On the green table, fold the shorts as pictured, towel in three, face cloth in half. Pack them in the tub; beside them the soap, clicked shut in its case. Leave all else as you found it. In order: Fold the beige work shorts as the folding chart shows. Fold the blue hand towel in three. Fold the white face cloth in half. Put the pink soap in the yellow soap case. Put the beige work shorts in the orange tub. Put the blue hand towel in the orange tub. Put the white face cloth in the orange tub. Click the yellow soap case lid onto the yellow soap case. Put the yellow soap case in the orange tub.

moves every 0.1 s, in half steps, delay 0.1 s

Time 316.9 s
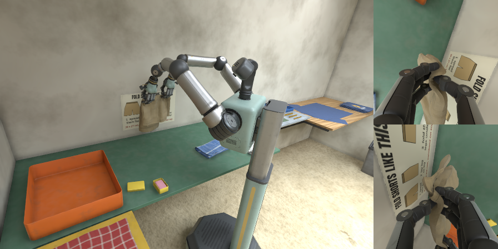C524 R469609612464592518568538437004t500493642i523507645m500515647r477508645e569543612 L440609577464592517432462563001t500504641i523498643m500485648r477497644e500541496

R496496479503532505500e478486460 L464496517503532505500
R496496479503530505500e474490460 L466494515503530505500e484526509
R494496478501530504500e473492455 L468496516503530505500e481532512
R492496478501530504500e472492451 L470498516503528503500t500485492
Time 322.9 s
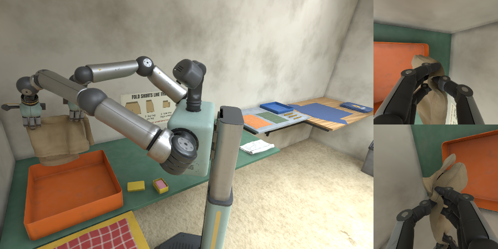C524 R367609490464587533544547423004t500494642i523507645m500515647r477508645e458540505 L329608464464588532456454577001t500503642i523500643m500485648r477498644e431559415

hold
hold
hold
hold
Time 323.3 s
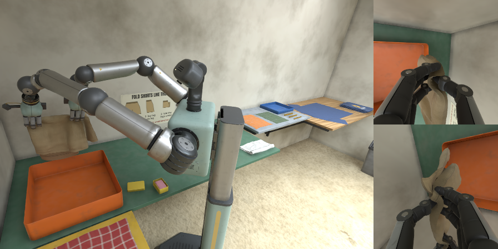C524 R367609490464587532543547423004t500494642i523506645m500515647r477508645e458540505 L329608464464587532456454577001t500503642i523500643m500485648r477498644e431559415

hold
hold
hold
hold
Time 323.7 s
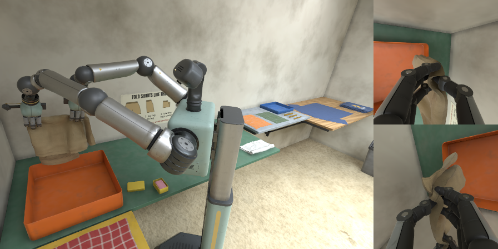C524 R367609490464587532543547423004t500494642i523507645m500515647r477508645e458540505 L329608464464588532456454577001t500503642i523500643m500485648r477498644e431559415

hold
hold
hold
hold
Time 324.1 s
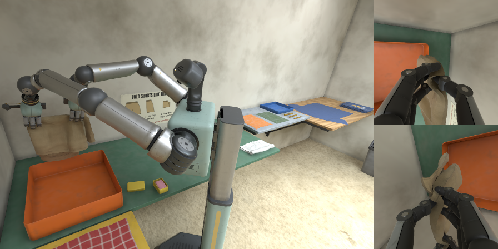C524 R367609490464587532543547423004t500494642i523506645m500515647r477508645e458540505 L329608464464587532456454577001t500503642i523500643m500485648r477498644e431559415

L506498499
hold
hold
hold
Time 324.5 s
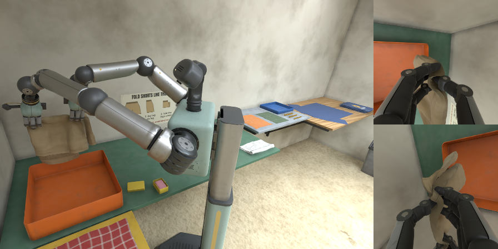C524 R367609490464587532543547423004t500494642i523507645m500515647r477508645e458540505 L329608464464588532456454577001t500503642i523500643m500485648r477498644e431559415

hold
hold
hold
hold
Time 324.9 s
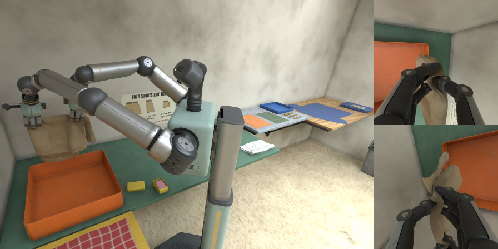C524 R367609490464587532543547423004t500494642i523506645m500515647r477508645e458540505 L329608464464588532456454577001t500503642i523500643m500485648r477498644e431559415

hold
hold
hold
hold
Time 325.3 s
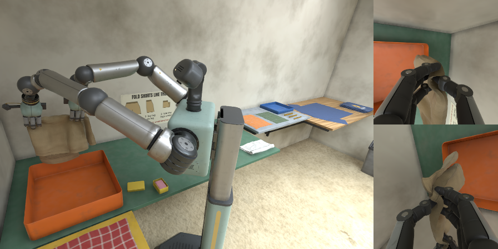C524 R367609490464587532543547423004t500494642i523507645m500515647r477508645e458540505 L329608464464587532456454577001t500503642i523500643m500485648r477498644e431559415

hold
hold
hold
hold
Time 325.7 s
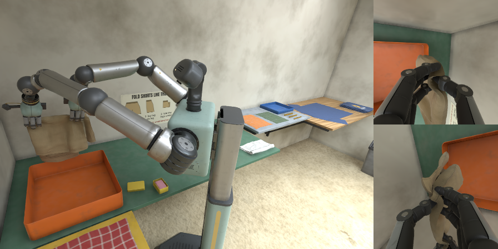C524 R367609490464587532543547423004t500494642i523506645m500515647r477508645e458540505 L329608464464587532456454577001t500503642i523500643m500485648r477498644e431559415

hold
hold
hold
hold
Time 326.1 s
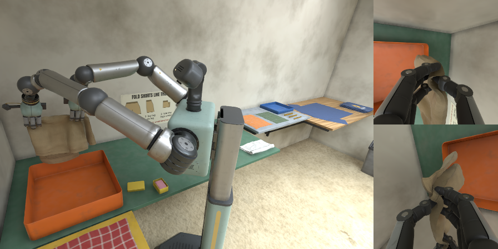C524 R367609490464587532543547423004t500494642i523506645m500515647r477508645e458540505 L329608464464587532456454577001t500503642i523500643m500485648r477498644e431559415

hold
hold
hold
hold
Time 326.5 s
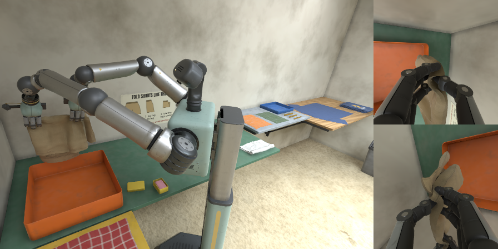C524 R367609490464587532543547423004t500494642i523506645m500515647r477508645e458540505 L329608464464587532456454577001t500503642i523500643m500485648r477498644e431559415

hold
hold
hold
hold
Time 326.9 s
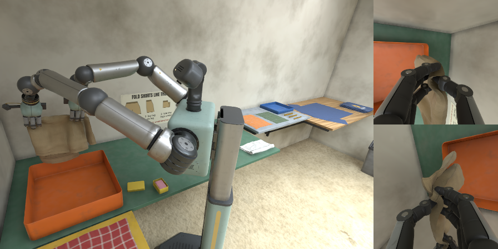C524 R367609490464587532543547423004t500494642i523506645m500515647r477508645e458540505 L329608464464588532456454577001t500503642i523500643m500485648r477498644e431559415

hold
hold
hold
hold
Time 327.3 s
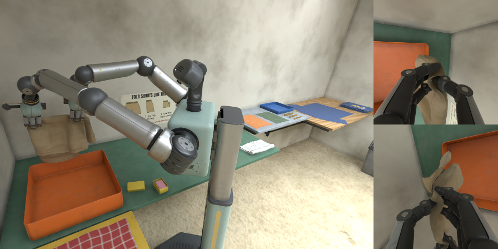C524 R367609490464587532543547423004t500494642i523506645m500515647r477508645e458540505 L329608464464587532456454577001t500503642i523500643m500485648r477498644e431559415

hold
R498502510502500502500 L500502510502500502500
R492506519503500505500 L493506521503502505500
R491510525503502505500 L490510527505502505500
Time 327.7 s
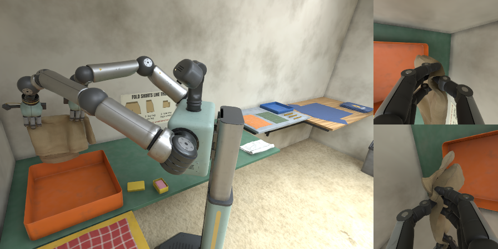C524 R367609491463587533543547423004t500494642i523507645m500515647r477508645e458540505 L329608465463587532457453577001t500503642i523500643m500485648r477498644e431559416

R490510527503502505500 L491510525505502505500
R491512523505500505500 L493512521505500505500
R492512519505500505500 L494512517505500505500
R495516515503502505500 L497516516505502505500
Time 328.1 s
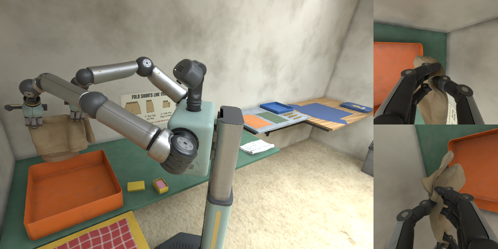C524 R364612496461585536541551424004t500494642i523506645m500515647r477508645e456541508 L325611470461585536459449576001t500503642i523500643m500485648r477498644e430564419

R495520515503502505500 L497520516505502505500
R495526515505500505500 L497526514503500505500
R495530515505500505500 L499532514503500505500
R495532513503500505500 L500532510503500505500
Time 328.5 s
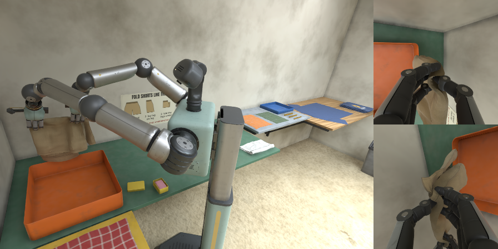C524 R362617499458582538539554425004t500493642i523506645m500515647r477508645e455543510 L323616474458582538461446575001t500503642i523500643m500485648r477498644e429567419

R498532510501500504500 L501532506503500505500
R501534504 L503536505
R502534502 L503536503
R501536504 L502536500
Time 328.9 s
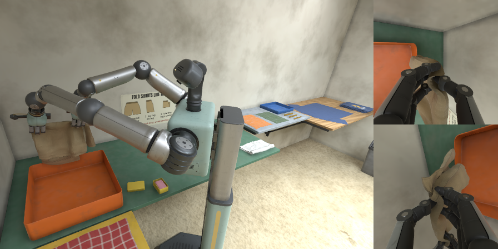C524 R361625502456581540537556426004t500493642i523506645m500515647r477508645e453546512 L322624476456581540463444574001t500503642i523500643m500485648r477498644e427570416

R501538504 L504538501
R502538500 L506540501
R504538499e485522493 L506538499
R505538497e488520489 L507538495
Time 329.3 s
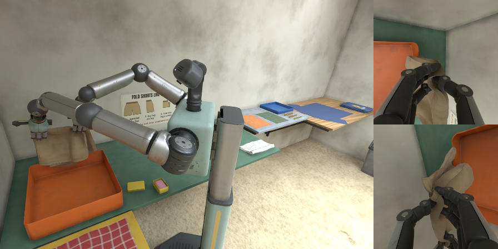C524 R360633502457581540537556426004t500493642i523506645m500515647r477508645e450550513 L322632477456581540463444574001t500503642i523500643m500485648r477498644e426573415

R508536491 L510536490
R514532484500500500500 L514532483
R517526479500500498500 L517526477500500498500
R520520474501500496500 L520520472499500496500
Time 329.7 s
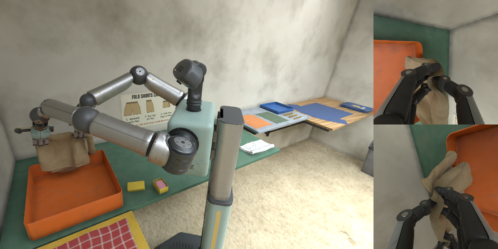C524 R361642501457581540537556426004t500493642i523506645m500515647r477507645e448553512 L323641475456581540463444574001t500503642i523500643m500485648r477498644e424575410

R521518470499500496500 L523518468499500496500
R521520470497500495500 L523520470499500496500
R520522474 L520522472497500495500
R518522475498498498500 L518522473497500495500
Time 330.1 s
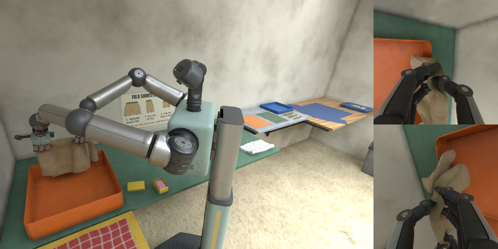C524 R365647494459583539539554426004t500493642i523506645m500515647r477507645e447556509 L327646469459582539461445574001t500503642i523500643m500485648r477498644e423574402

R517524477497498495500 L518522475
R517524479 L519522478498500498500
R517522479498500498500 L517524477497498495500
R516524481498500498500 L517524479
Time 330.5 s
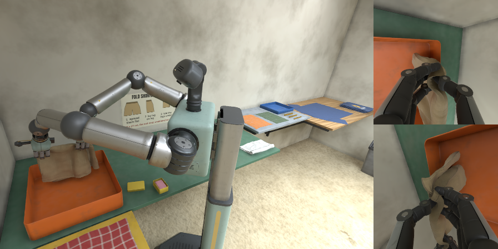C524 R368652489461584537541552425004t500494642i523506645m500515647r477507645e446558507 L330651463461584538460447575001t500503642i523500643m500485648r477498644e423574396

R514524483498500498500 L516524481498500498500
R514524483498500498500 L514524483498500498500
R514522483498500498500 L514522483498500498500
R514522484497500495500 L514522483498500498500
